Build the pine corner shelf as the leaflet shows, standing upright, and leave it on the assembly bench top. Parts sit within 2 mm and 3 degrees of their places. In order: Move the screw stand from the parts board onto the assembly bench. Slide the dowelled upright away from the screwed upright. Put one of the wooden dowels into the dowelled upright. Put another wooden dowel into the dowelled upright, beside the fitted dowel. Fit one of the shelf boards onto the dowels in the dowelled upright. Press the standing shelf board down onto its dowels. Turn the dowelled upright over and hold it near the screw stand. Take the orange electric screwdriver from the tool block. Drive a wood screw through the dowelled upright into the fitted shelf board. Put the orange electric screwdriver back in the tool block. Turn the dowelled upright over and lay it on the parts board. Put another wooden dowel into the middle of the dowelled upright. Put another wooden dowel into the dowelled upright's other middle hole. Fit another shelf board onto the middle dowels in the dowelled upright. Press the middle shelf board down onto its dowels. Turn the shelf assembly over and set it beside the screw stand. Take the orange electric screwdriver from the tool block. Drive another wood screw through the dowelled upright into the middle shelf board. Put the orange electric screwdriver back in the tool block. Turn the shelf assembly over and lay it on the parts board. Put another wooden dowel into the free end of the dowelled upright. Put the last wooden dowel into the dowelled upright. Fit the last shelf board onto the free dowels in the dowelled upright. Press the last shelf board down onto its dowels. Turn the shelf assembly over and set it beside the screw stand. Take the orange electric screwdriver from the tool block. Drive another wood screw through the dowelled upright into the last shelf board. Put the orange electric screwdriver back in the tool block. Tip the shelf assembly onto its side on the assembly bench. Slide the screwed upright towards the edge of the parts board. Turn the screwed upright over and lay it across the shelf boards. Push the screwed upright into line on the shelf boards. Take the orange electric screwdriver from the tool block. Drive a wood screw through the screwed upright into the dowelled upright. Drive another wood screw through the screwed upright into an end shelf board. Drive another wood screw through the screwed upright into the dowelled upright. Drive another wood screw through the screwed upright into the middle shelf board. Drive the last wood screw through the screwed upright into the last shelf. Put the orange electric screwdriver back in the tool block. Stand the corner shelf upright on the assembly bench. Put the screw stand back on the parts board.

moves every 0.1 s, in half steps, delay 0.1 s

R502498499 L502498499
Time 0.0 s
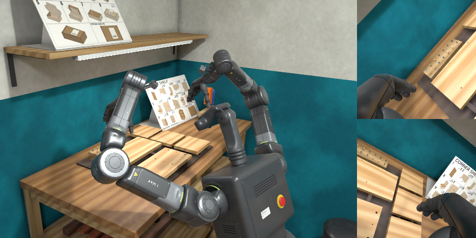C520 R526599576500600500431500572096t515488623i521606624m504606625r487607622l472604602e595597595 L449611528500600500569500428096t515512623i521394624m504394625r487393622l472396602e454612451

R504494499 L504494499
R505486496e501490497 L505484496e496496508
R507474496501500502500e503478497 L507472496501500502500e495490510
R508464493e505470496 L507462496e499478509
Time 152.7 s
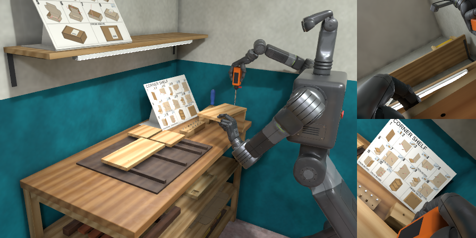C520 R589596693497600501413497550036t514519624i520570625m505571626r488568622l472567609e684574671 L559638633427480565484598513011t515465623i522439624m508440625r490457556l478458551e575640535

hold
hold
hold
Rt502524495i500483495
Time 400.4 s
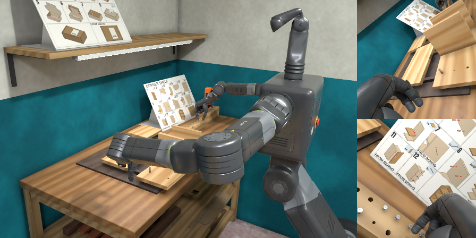C520 R539656689500600500413500550008t515530625i515563626m507543574r490541566l478539559e630598643 L465634480498597526508526404039t515480624i524426625m506426625r490460565l479461559e525577399

R497530499
R498522501
R498512501
R500504500
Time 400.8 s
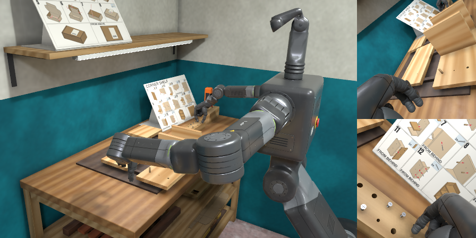C520 R539661689500600500413500550008t515530625i515563626m507543574r490541566l478539559e629601643 L465634480498597526508526404039t515480624i524426625m506426625r490460565l479461559e525577399

hold
hold
Rt500506500i501494500
hold
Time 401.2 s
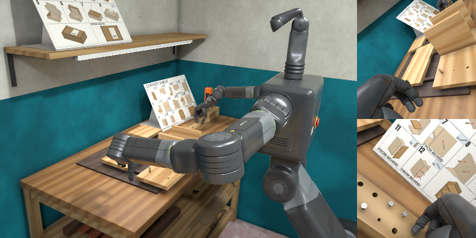C520 R538662689500600500413500550008t515530625i515563626m507543574r490541566l478539559e628601642 L465634480498597526508526404039t515480624i524426625m506426625r490460565l479461559e525577399

Ri501494500
Rt499505500i500494500
Rt499505500i500494500
Rt500502500
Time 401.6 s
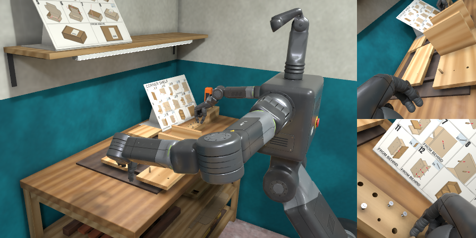C520 R538662689500600500413500550000t515536625i516557626m507543574r490541566l478539559e628601642 L465634480498597526508526404039t515480624i524426625m506426625r490460565l479461559e525577399

Rt501505498i501494498
Rt502509496i502490495m500500497r500500498l501500498
Rt502513495i502489495r500500497
Rm500500497l501501497
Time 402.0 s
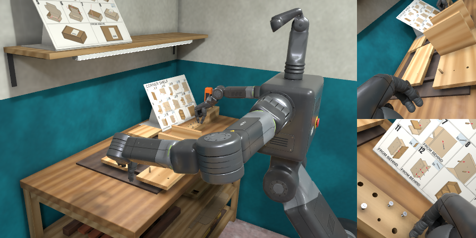C520 R538662689500600500413500550000t515536625i516555626m507543574r490541565l479539559e628601642 L465634480498597526508526404039t515480624i524426625m506426625r490460565l479461559e525577399

Rt502513496i502488496m500500497r500500497
Rt501511497i502490497m500500497r500500497l500500498
Rt501507498i501493498m500500497l500500498
Rt501505499i501494498m500500497r500500497l500500498
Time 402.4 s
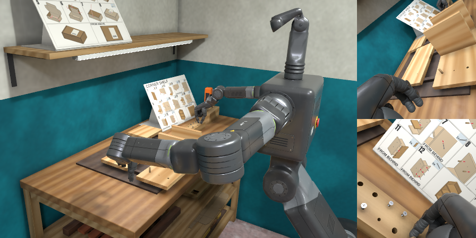C520 R538662689500600500413500550000t515538624i516555626m507544569r490541562l479540556e628601642 L465634480498597526508526404039t515480624i524426625m506426625r490460565l479461559e525577399

Rr500501498l500501498
Rt501503499i501497499m500500499r500501500l500500499
Rt500501500i500501500m500500502r500500501l500500501
Rt500500499m500500502
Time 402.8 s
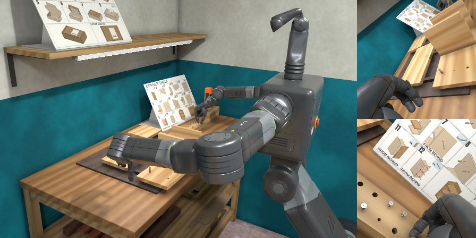C520 R538662689500600500413500550000t515537625i516555626m507544567r490541559l479540553e628601642 L465634480498597526508526404039t515480624i524426625m506426625r490460565l479461559e525577399

Rt500499500i500502500
Rt500498500i500502500
Rt500497500i500503500
Rt500494500i499508500m500500502r500500502l500500502
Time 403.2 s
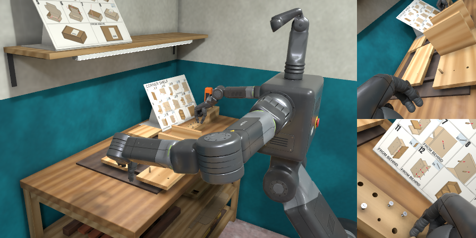C520 R538662689500600500413500550000t515535625i516558626m507544569r490541560l478540554e628601642 L465634480498597526508526404039t515480624i524426625m506426625r490460565l479461559e525577399

Rt500496500r500499503l501499503
Ri499504500m500500502l501499504
Rm500500502r500500502
Ri499499500m500500502r500500502l500500502
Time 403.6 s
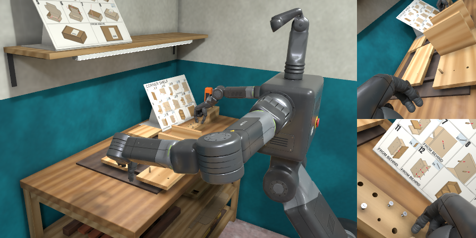C520 R538662689500600500413500550008t515531625i516564626m507544571r490540563l479539557e628601642 L465634480498597526508526404039t515480624i524426625m506426625r490460565l479461559e525577399

Rm499500502r500500502
Rm499500502r500500502
Ri500499499
hold
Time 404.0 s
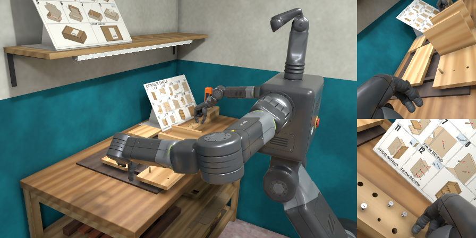C520 R538662689500600500413500550008t515530625i515564626m506543573r490540565l479539559e628601642 L465634480498597526508526404039t515480624i524426625m506426625r490460565l479461559e525577399

Rm500500501
hold
hold
Rt500506500i500497501
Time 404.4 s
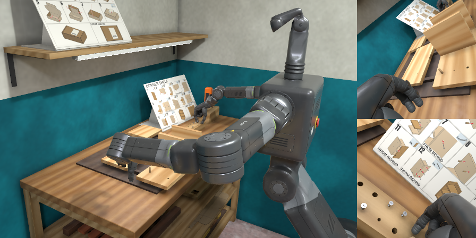C520 R538662689500600500413500550007t515530625i515563625m506543574r490540566l479539559e628601642 L465634480498597526508526404039t515480624i524426625m506426625r490460565l479461559e525577399

hold
Rt500506500i500496500
Rt500505500i501493500
Rt500505500i501493500
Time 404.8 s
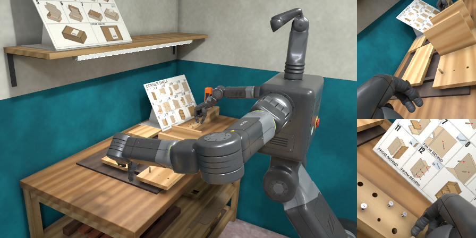C520 R538662689500600500413500550001t515536625i515560626m506543574r490540566l479539559e628601642 L465634480498597526508526404039t515480624i524426625m506426625r490460565l479461559e525577399

Rt500502500i501494500
Rt501504498i501495498
Rt501509497i501492497m500500498r500500498l500500499
Rt502514495i502489495m500500497r500500497l500500497
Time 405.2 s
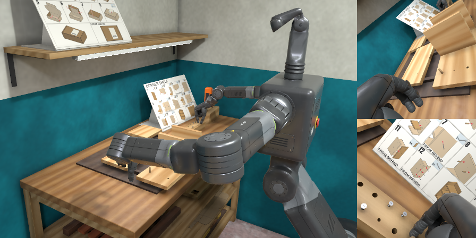C520 R538662689500600500413500550000t515537625i516556627m506543574r490540566l479539559e628601642 L465634480498597526508526404039t515480624i524426625m506426625r490460565l479461559e525577399

Ri502488495l501500497
Rm500500497r500500497
R500486500m500500497r500500497l501501498
R500460500m500500497l500500498
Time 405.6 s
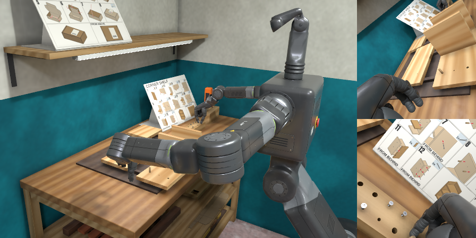C520 R538662689500600500413500550000t515538624i516556626m506544571r491540563l479539556e628601642 L465634480498597526508526404039t515480624i524426625m506426625r490460565l479461559e525577399

R497432492498496501500m500500497r500500497l500500498
R496414476498490501500m500500497l500500498
R489410455500486500500m500500497r500501497l500501498
R484416436500484500500e513466508
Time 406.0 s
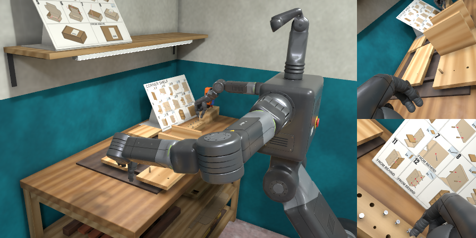C520 R538650687500600499412500547000t515538624i516556626m506544567r491540559l479540554e630597644 L465634480498597526508526404039t515480624i524426625m506426625r490460565l479461559e525577399

R479428420499484498500m500500497l500501498e508472506
R478436412499484498500r499501499
R474442405500482500500
R475450403498482501500m500501498r499501499l500501499
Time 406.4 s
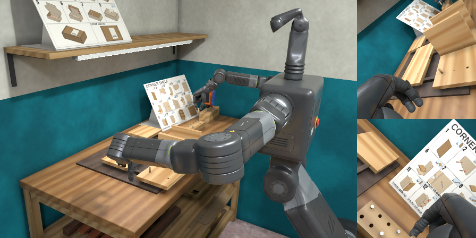C520 R534634671500600500407500537000t515538624i516556626m506544564r491541557l479541552e632592645 L465634480498597526508526404039t515480624i524426625m506426625r490460565l479461559e525577399

R474454401498484501500
R474460399498484501500
R473464395500482500500r500502499
R473466395499482498500
